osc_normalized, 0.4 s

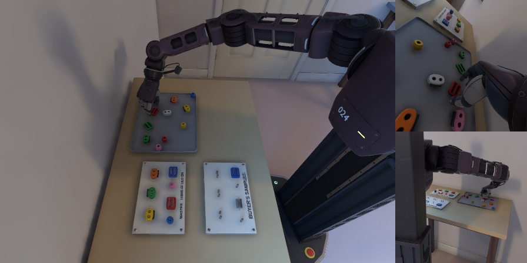R 552 -355 24, 0 0 -100, 54 84 0, 28, tips 13 11 104, 13 66 105, 5 37 62, -8 34 55, -18 33 50. Base. Camera 555 218 622, -18 -58 -79, -97 23 5

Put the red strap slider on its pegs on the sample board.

[-0.001, -0.001, -0.040, 0.000, 0.000, 0.000, 0.31, 0.000, 0.000, 0.000, -0.001, 0.007, 0.000, 0.000, 0.000, 0.000, 0.000, 0.000, 0.000, 0.000, 0.000, 0.000, 0.000, 0.000, 0.000]
